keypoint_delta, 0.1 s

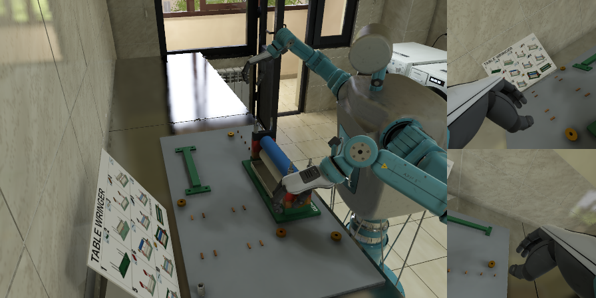R 117 461 1374, -17 96 -22, -98 -14 17, 29, tips 15 25 125, 21 68 125, 4 69 125. L 146 530 634, -19 96 20, 96 14 24, 29, tips 15 -25 124, 21 -68 126, 4 -69 125. Base. Camera 713, -1 50 87, 100 2 0

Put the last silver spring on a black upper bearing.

R500499499497501501505502499t500500500i500499500m500500499 L501500499503501501495499499t500500500i500500500m500500500 B510475471
